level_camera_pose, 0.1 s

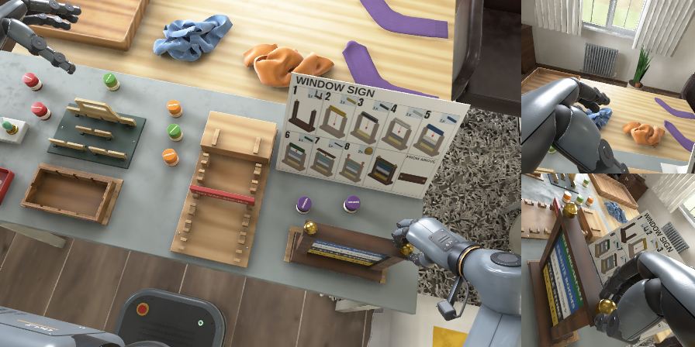R 298 779 137, 0 100 -1, -50 1 86, 17, tips 16 30 123, 25 64 124, 6 64 123, -14 43 56. L -333 541 460, 74 67 8, 14 -3 -99, 96, tips 17 13 122, 29 -106 123, 6 -107 125, -18 -107 121. Base. Camera 1858, 0 93 36, 100 0 0
R574695284500600499450501586017t500500500i500500500m500500500r500500500 L417635365574567508514497401096t500500500i500500500m500500500r500500500 B500500500

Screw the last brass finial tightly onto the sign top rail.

R574695285501600499442501581017t500499500i500501500m500501500
